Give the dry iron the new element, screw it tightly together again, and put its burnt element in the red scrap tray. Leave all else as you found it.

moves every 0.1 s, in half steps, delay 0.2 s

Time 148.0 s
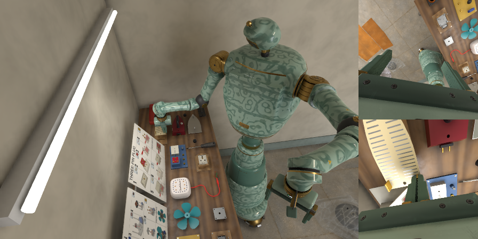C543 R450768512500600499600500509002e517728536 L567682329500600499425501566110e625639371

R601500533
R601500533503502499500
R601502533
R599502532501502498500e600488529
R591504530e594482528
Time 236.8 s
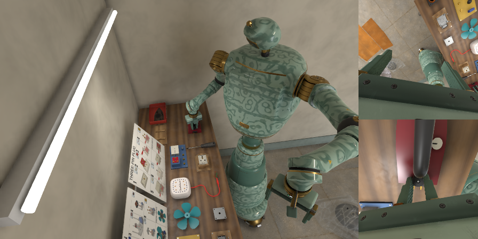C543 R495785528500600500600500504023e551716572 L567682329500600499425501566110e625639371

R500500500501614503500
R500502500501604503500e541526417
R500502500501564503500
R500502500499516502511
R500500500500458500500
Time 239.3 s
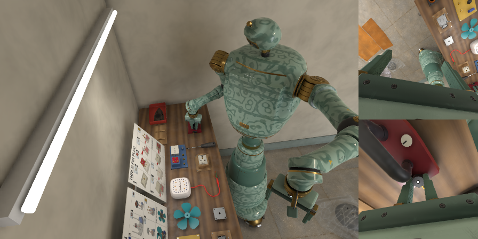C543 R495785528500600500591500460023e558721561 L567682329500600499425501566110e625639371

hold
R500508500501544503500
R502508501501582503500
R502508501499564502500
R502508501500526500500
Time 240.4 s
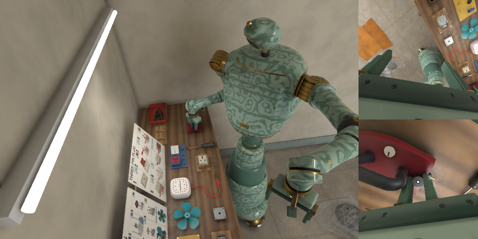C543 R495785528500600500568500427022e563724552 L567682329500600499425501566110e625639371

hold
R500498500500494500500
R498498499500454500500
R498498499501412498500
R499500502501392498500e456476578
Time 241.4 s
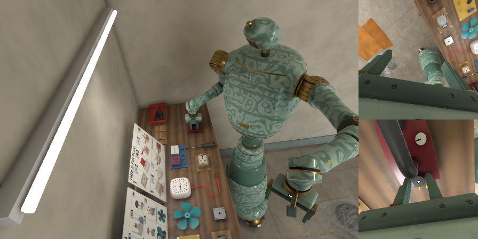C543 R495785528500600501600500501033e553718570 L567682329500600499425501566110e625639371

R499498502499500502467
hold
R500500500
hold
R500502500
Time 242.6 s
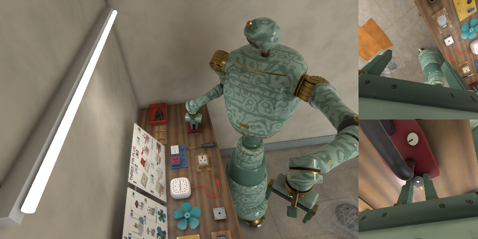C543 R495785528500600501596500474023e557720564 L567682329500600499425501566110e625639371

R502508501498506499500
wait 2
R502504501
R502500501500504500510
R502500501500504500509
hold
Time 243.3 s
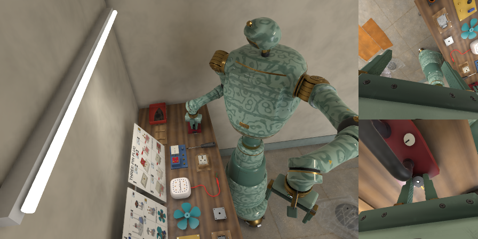C543 R495785528500600500596500472027e557720564 L567682329500600499425501566110e625639371

hold
hold
hold
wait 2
R500472500
R500444500
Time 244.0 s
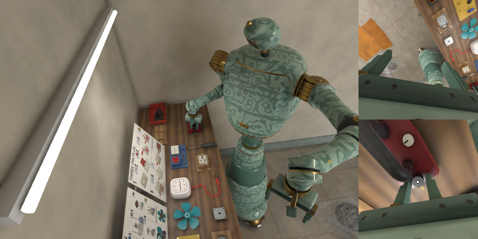C543 R495785528500600500595500470032e557720563 L567682329500600499425501566110e625639371

R500422500
R501414498
R500422487
R500438470500500500540
R503460446500500500540e480526456
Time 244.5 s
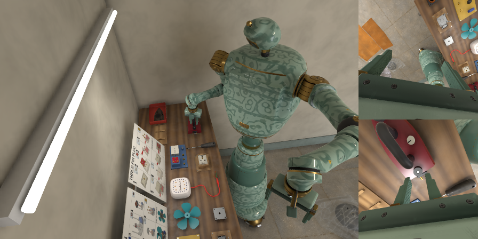C543 R495766527500600500595500470032e557721563 L567682329500600499425501566110e625639371

R506478426501500498540
R506488426501500498516
R505494440500500500500
R504498467
hold
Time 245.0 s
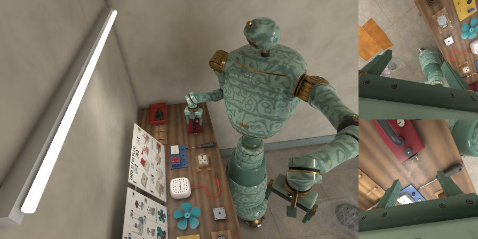C543 R496760512500600500595500470080e552727550 L567682329500600499425501566110e625639371

hold
hold
hold
hold
hold
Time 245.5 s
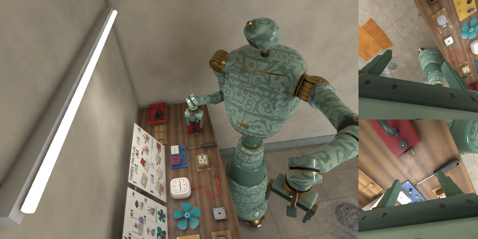C543 R497760509500600500595500470080e552727549 L567682329500600499425501566110e625639371

hold
hold
hold
hold
hold
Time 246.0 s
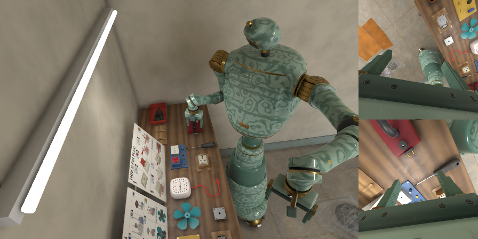C543 R497760509500600500595500470080e552727549 L567682329500600499425501566110e625639371

hold
hold
hold
hold
hold
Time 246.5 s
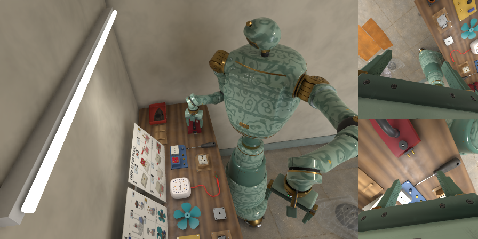C543 R497760509500600500595500470080e552727549 L567682329500600499425501566110e625639371

done
